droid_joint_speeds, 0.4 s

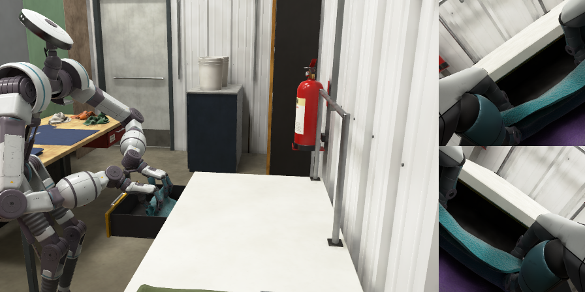R joints 28 33 -47 117 -20 -60 59, 587 -69 725, 35 2 -94, 93 8 35, 4, tips 21 47 152, 28 71 154, 6 72 154. L joints 61 49 -87 119 -17 -66 91, 584 111 729, 34 -3 -94, -94 9 -34, 2, tips 22 -45 153, 29 -68 155, 7 -68 154. Torso joints 487. Base. Camera 1114 -1736 1502, -13 96 -26, 99 13 0

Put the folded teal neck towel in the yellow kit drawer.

[-0.04, 0.00, -0.01, -0.03, 0.05, 0.00, 0.00, 1.00, 0.000, 0.000, 0.000, 0.000, 0.000, 0.000, 0.000, -0.004, 0.001, -0.02, -0.01, -0.04, -0.03, 0.04, 0.00, 0.00, 1.00, 0.000, 0.000, 0.000, 0.000, 0.000, 0.000, 0.000, 0.000, 0.000, 0.000, 0.000, 0.000, 0.000]
